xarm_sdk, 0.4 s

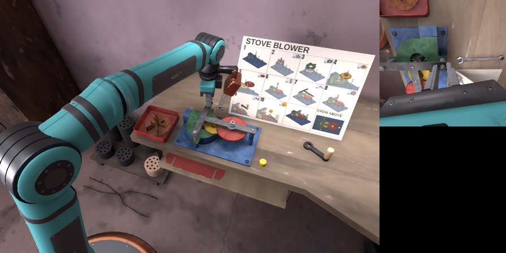R 773 21 904, 0 0 -100, 88 48 0, 20. Camera 235 -382 1583, 45 44 -77, 63 -78 -7
arm.set_servo_cartesian([772.6, 21.1, 904.4, -179.7, 0.0, 118.8])
arm.set_gripper_position(153)

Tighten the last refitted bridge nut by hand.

arm.set_servo_cartesian([772.1, 21.0, 904.5, -180.0, 0.0, 180.5])
